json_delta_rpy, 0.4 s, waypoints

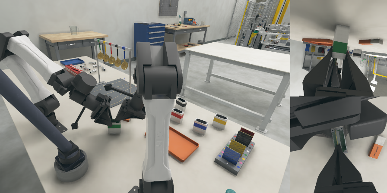R 229 24 75, -28 31 -91, 74 67 0, 1. L 209 49 50, 55 -59 -60, 73 68 0, 24. Camera -150 -412 498, 70 53 -48, 63 -78 4

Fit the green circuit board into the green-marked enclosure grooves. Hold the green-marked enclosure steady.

{"right": {"position": {"x": 0.1, "y": -0.3, "z": -1.0}, "rotation": {"roll": -0.2, "pitch": 0.0, "yaw": 0.0}, "grip": 0.21}, "left": {"position": {"x": -0.1, "y": 0.5, "z": 0.1}, "rotation": {"roll": 0.2, "pitch": 0.1, "yaw": 0.5}, "grip": 0.19}}
